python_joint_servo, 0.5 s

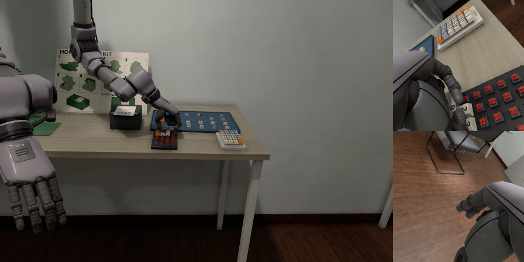R joints 22 -13 63 -16 -49 8, 611 -158 93, 0 0 -100, 100 0 0, 96, tips 15 -12 123, 26 105 124, 5 106 125, -16 106 122, -40 102 103. L joints -14 3 91 -34 -62 74, 350 375 33, 0 0 -100, -50 -87 0, 1, tips 15 -34 108, 22 -56 110, 5 -43 75, -11 -40 66, -27 -38 59. Torso joints 612. Base. Camera 1139 -298 460, -64 67 -38, 70 71 6
right.servo_j([0.392, -0.219, 1.094, -0.283, -0.854, 0.133])
right.gripper.move(0.096)
right.move_thumb(0.015, -0.012, 0.123)
right.move_index(0.026, 0.105, 0.124)
right.move_middle(0.005, 0.106, 0.125)
right.move_ring(-0.016, 0.106, 0.122)
right.move_little(-0.040, 0.102, 0.103)
left.servo_j([-0.252, 0.049, 1.582, -0.592, -1.074, 1.292])
left.gripper.move(0.001)
left.move_thumb(0.015, -0.034, 0.108)
left.move_index(0.022, -0.056, 0.110)
left.move_middle(0.005, -0.043, 0.075)
left.move_ring(-0.011, -0.040, 0.066)
left.move_little(-0.027, -0.038, 0.059)
torso.move(0.612)
base.move(0.000, 0.000, 0.000)

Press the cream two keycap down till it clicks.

left.servo_j([-0.242, 0.048, 1.530, -0.606, -1.039, 1.319])
left.gripper.move(0.000)
left.move_thumb(0.015, -0.041, 0.109)
left.move_index(0.021, -0.049, 0.110)
